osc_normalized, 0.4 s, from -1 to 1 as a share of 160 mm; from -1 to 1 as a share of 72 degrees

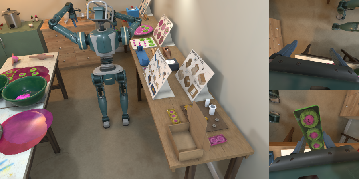R 501 -99 221, 25 13 -96, 86 43 28, 55. L 430 295 356, 11 -13 -99, -99 6 -12, 110. Base. Camera -1986 -87 1156, 80 -7 -60, -13 -99 -6

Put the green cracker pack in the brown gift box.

[0.000, 0.000, 0.000, 0.000, 0.000, 0.000, 0.05, 0.000, 0.000, 0.000, 0.000, 0.000, 0.000, -1.00, -0.126, -0.002, -0.003]
